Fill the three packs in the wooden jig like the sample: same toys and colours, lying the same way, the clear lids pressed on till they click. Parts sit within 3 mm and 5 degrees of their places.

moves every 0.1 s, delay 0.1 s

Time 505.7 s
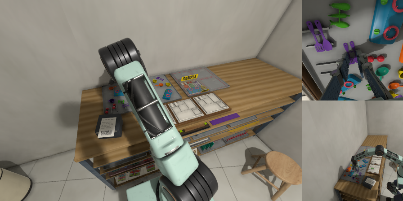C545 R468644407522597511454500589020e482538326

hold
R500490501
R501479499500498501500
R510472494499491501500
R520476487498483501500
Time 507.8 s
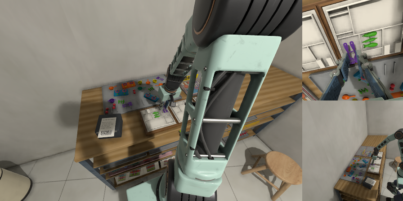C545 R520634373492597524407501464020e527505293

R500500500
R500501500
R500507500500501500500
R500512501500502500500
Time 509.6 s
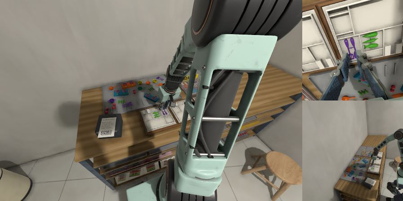C545 R519634373493597522410503458018e527505294

R491497494497468492500
R490498494497467493500
R491499494497466493500
R491500494496467494500
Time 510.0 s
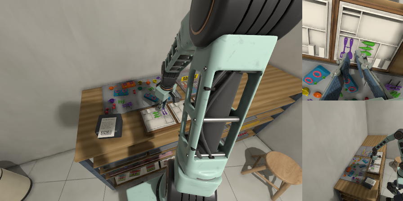C545 R515632370495599515440509420018e526505294

R491501494496467495500
R491501494496467495500
R491500494496466496500
R491500494495467497500
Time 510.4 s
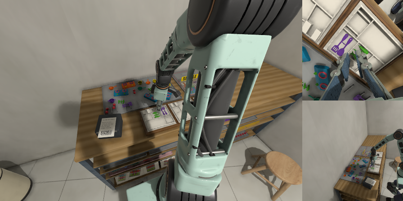C545 R511632367498600507489507401018e527506297

R491501494496471497500
R492502496497478498500
R495502496498485499500
R498501499499493500500
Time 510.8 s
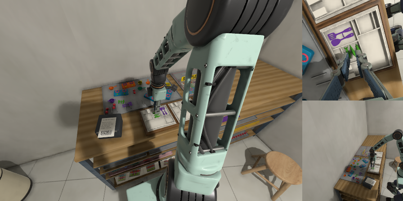C545 R508633365500600501526501403018e527507299

hold
hold
hold
R500505500
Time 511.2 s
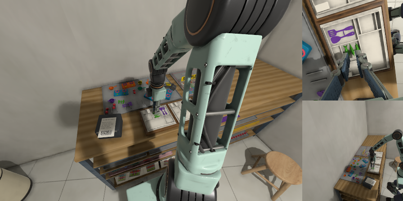C545 R508633365500600500532500405018e527507300

R500510500
R500511500
R501509499
R501506500
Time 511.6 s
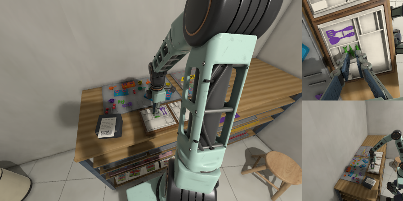C545 R508637365500600500532500405018e527508302

R500504500
R500502500
R500502500
hold
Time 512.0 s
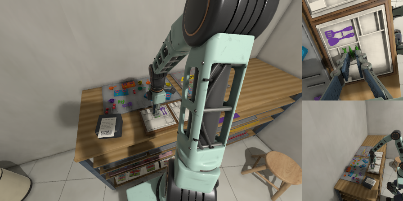C545 R508638365500600500532500405018e527508303

hold
R499501500
R498501500500499500500
hold
R498501500
hold
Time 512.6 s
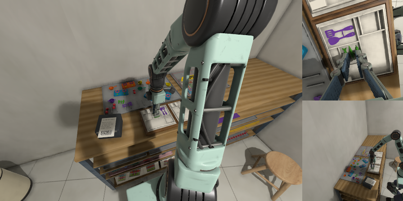C545 R507638365500600500532500405018e527508303

hold
R500499500
R500496500
R500488500
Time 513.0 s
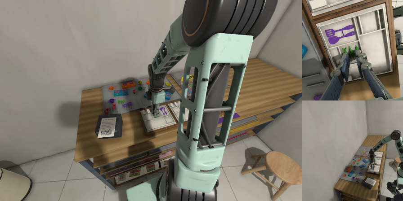C545 R507638365500600500532500405018e527508303

R500483500
R500488500
hold
hold
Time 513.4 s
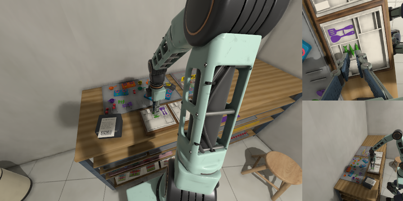C545 R507633365500600500532500405018e527507300

hold
R498488500500500500539
R493476501500501499500
R476470504500502498500
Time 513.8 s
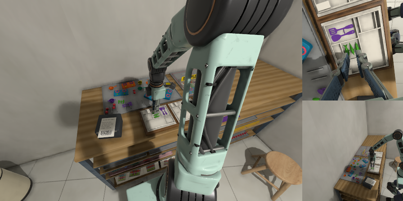C545 R506630365500600500532500405023e527507298

R457472507500503498500
R445483509500503497500
R440495509500503497500
R436501509501504497500
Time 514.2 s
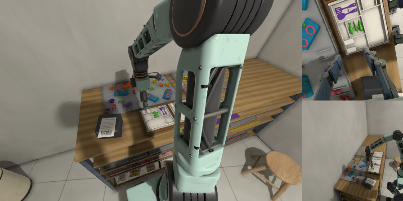C545 R484620368505600500527499404057e519508301

R436501509501504498500e477516530
R437500509501504498500
R438501510501504498500
R438502509501503498500
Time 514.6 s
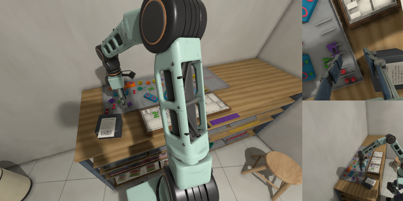C545 R459620371509600501522499402057e510514311

R439506509502503498500
R448521508502503498500
R461535506501503498500
R479534504501502499500
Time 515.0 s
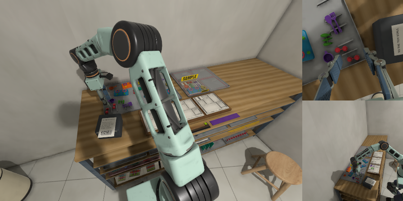C545 R435626375513599501517499401057e493526322

R492525501
R500513500
hold
hold
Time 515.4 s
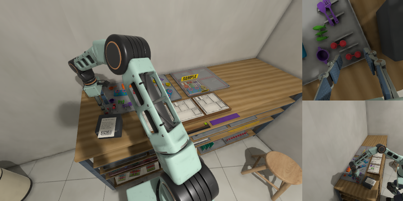C545 R431636375514599502515500401057e487533325

hold
R500508500
R501516500
R501516500
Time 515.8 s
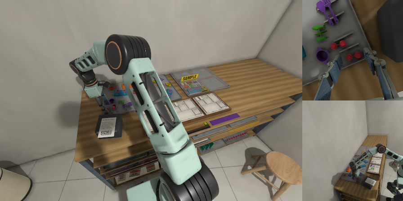C545 R431638375514599502515500401057e487534325

R501511500
R500506500
R500504500
hold
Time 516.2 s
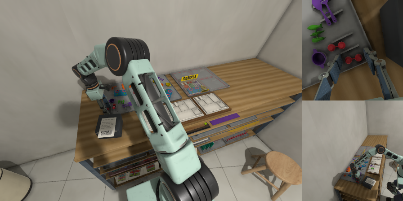C545 R431642375514599502516500401057e486535327

R500501500
R500500500500500500485
hold
hold
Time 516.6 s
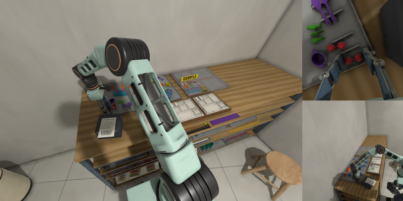C545 R431643375514599502516500401050e486536327

hold
R500500500500501500494
hold
R500500500500500500500
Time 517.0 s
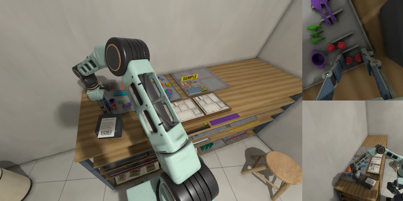C545 R431643375514599502515500401045e486536327

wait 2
R499489500
R502477500500501500500
R514474500500507501500
R528480499500514501500
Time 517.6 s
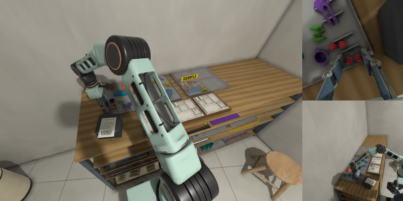C545 R432636375513599502513500401045e489531324

R543488499500522501500
R554495498500528502500
R558498498500532502500
R558499498499533501500
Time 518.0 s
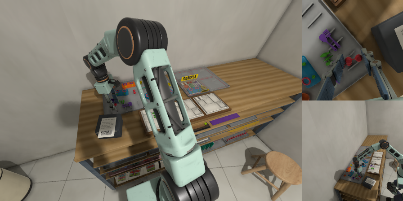C545 R449632375511599499483501401045e498523320

R556500498499533500500
R556500498499534500500
R557500497498534499500
R557500497498532499500
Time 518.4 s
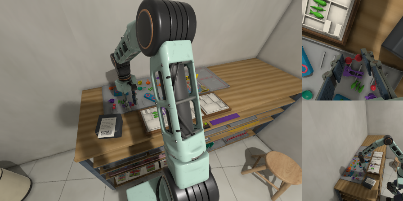C545 R478631374507599493431499428045e511515314

R555501498498529499500
R552501498498525498500
R540502499499518498500
R525502499499510499500
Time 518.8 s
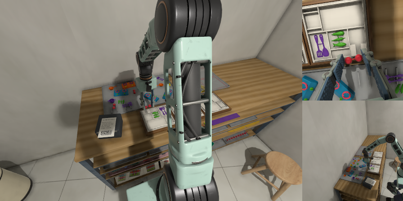C545 R501632373504599487408499462045e518513312

R511502499500504499500
R503501500500501499500
hold
hold
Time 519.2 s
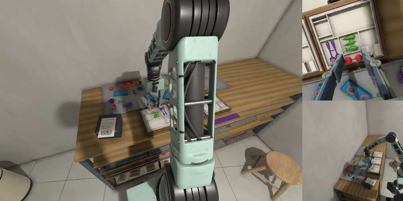C545 R505633373504599487405500468045e519513312

R500505501498500505500
R501510501497499509500
R502510501
R501507500500500502500
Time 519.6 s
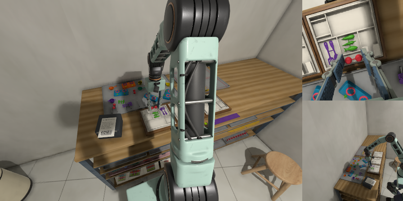C545 R506635373497599484406492467045e521515315

R499505499
R500503500500500500510
R500501500500500500505
hold
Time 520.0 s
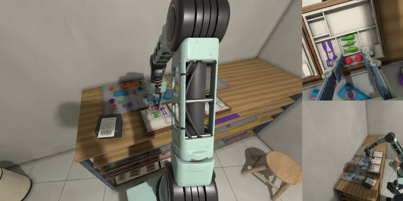C545 R506637373496599484406491467052e521515315

hold
hold
hold
R500491500
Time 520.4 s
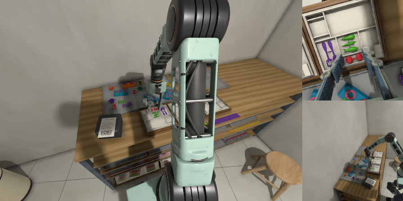C545 R506637373496599484406491467050e521515315

R500483503500500500504
R499485516503498501500
R497493531505496503500
R495498545508495504500
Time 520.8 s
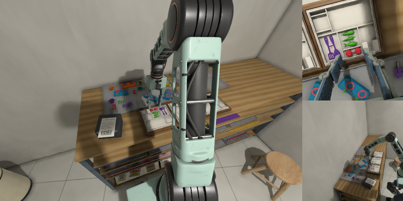C545 R505632378495599487407491465054e522514314

R495499554512493505500
R495500556514492505500
R495500559515492505500
R494500559516492504500
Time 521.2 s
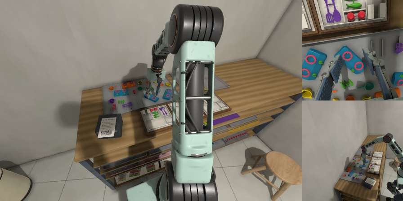C545 R503631401488599503412491454054e523519322

R494500557516492504500
R494502554514493504500
R496505549512494503500
R497508534509496501500
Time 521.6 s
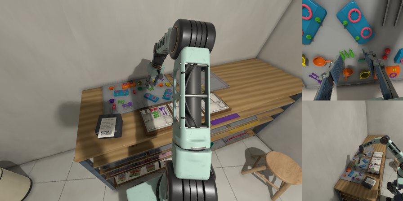C545 R500632428481596523419497442054e527529333

R498510519506498501500
R499507508
R500502503502500500500
hold
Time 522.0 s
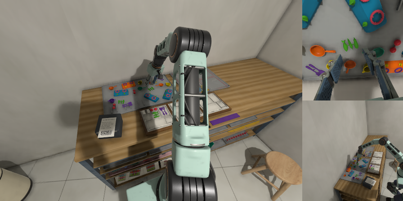C545 R500635433480594527420500440054e527532335

hold
R500508500500499500500
R499515501
R499517501
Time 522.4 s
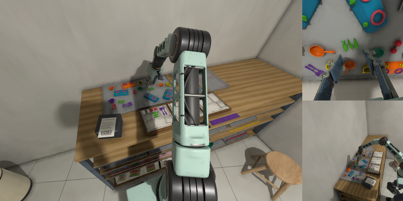C545 R499638433479594527420500440054e527534336

R500514501
R500510500
R500507500
R500504500
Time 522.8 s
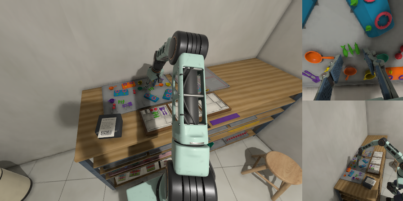C545 R499643433479594527420500440054e527536338

R500503500
hold
R500501500500500500483
hold
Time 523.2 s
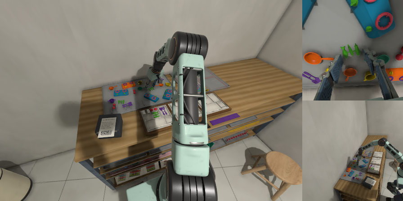C545 R499643434479594527420500440054e527536338

hold
hold
hold
hold
R501489500
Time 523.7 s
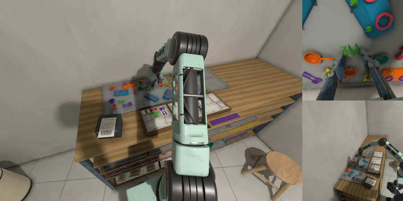C545 R499643434479594527420500440039e527536338

R502478498500499500500
R508474491500494499500
R518478481499487498500
R529486470498480497500
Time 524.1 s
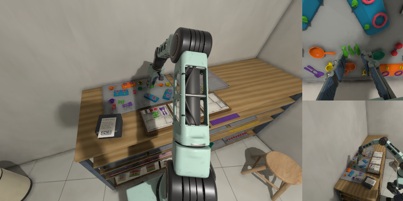C545 R502635431479594526424501435039e531530333

R537494461497475497500
R541499457497471498500
R542500457497469499500
R540500458497469499500
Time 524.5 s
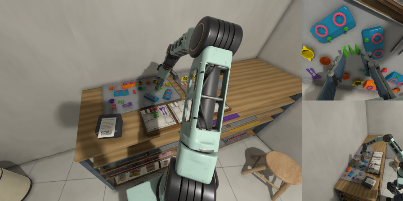C545 R516632416475596516450502413039e541526327

R540500458498469500500e533499484
R541500457498469502500
R542501457498470503500
R539501459499472504500
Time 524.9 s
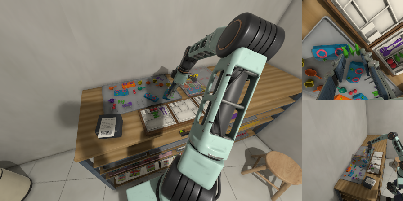C545 R534632398471596501495500400039e555524319

R536502462499476504500
R526503473499484503500
R516505483499491501500
R507503492499496500500
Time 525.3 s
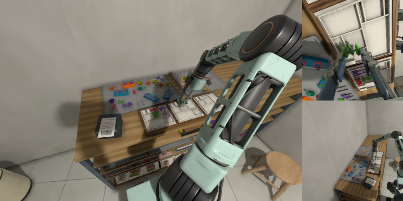C545 R550633381468594490531501405039e566524311

hold
hold
hold
R501505501
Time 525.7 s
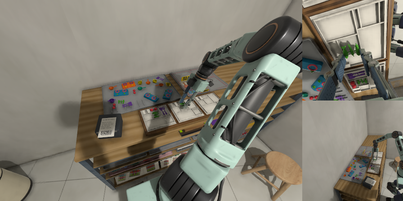C545 R551633380468594489533500405039e566524311

R501509501500499500500
R500508501
R500506500
R501504500
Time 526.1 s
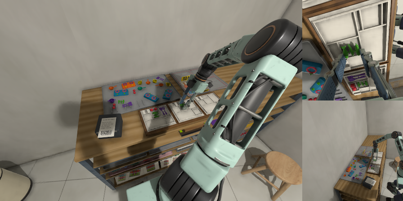C545 R551636380468594488534500406039e567526313

R501503500500500500509
hold
hold
hold
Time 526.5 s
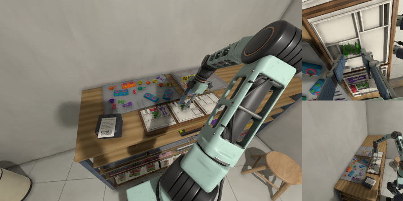C545 R552637380468594488534500406048e567526313

hold
hold
R496491502501499499540
R489483506502497499540
R471484515504492496540
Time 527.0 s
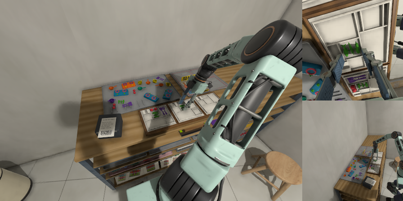C545 R550635381469594489535501406050e565525312

R454491524506486494540
R445497528507482492540
R444500529508480491538
R443500529508480491500
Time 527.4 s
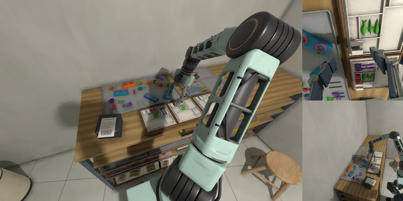C545 R534631390478597491551504414095e556524317

R444500529507480491500
R447505528506481491500
R452512525505484492500
R469516516504489495500
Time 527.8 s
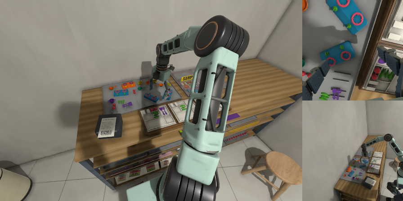C545 R509632402494600497576502435118e541528329

R487517507502494497500
R497511502501497499500
R499504501
hold
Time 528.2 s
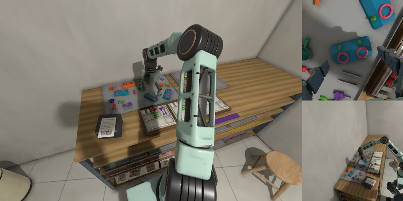C545 R500639407500600499583499444118e534532335

hold
R501505501
R502510501
R502511501
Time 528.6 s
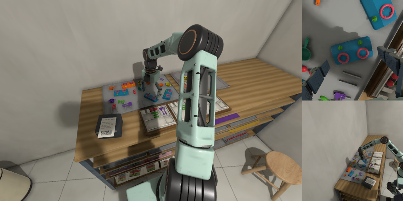C545 R500640407500600500583500444118e535533335

R501509501
R500506500
R500504500
hold
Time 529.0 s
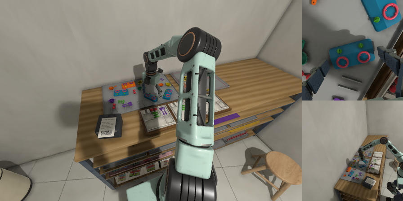C545 R500643407500600500583500444118e535534336

hold
R500500500500500500482
hold
hold
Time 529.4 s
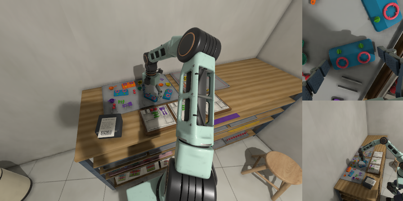C545 R500644407500600500583500444113e535535336

hold
hold
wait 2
R500500500500500500490
hold
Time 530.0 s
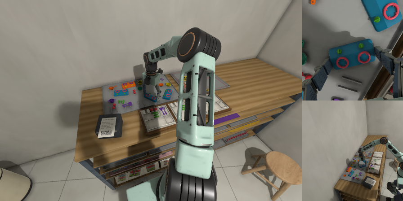C545 R500644407500600500583500444106e535535336

hold
hold
hold
R500489500
R500478499500501500500
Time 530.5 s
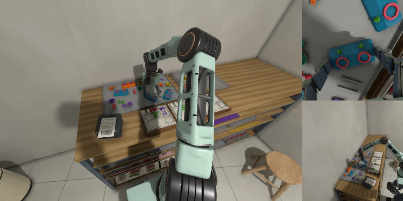C545 R500644407500600500583500444106e535535336

R501474491500510500500
R503480482500521500500
R504487474500530500500
R504493468500534500500
